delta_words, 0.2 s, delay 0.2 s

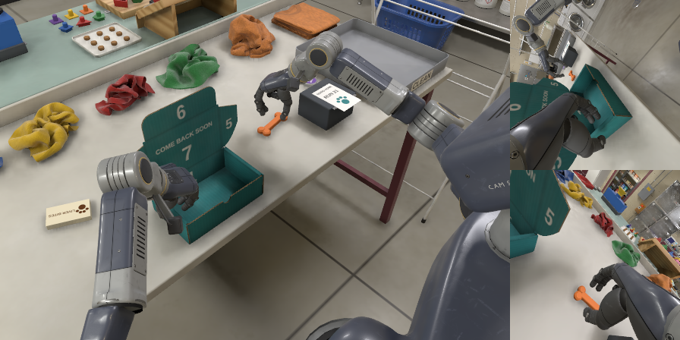R 49 679 926, 0 100 4, -88 -1 47, 40, tips 15 20 124, 24 74 126, 6 74 125, -10 40 66, -21 39 60. L -168 678 590, -28 94 21, -72 -6 -69, 31, tips 15 -24 124, 23 -69 126, 6 -70 125, -10 -40 66, -21 -39 59. Base. Camera 1555, 0 69 72, 100 0 0

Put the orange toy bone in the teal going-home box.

R away 27 tipnear 2 cw 8 open 1t500500500i500500500m500501500l500500500 L right 0 open 1t500500500i500500500m500500500r500500500l500500500 B500500500
